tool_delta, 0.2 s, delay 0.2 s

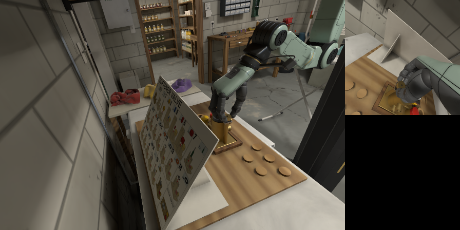R 149 316 444, -3 100 -1, -96 -3 -28, 20, tips 19 35 149, 31 73 149, 8 75 150, -13 52 68. Base. Camera 476, -7 55 83, 99 13 0

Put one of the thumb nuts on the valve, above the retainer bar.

R500500500500500500512t501493500i500508501m500508500r500498504 B500500500
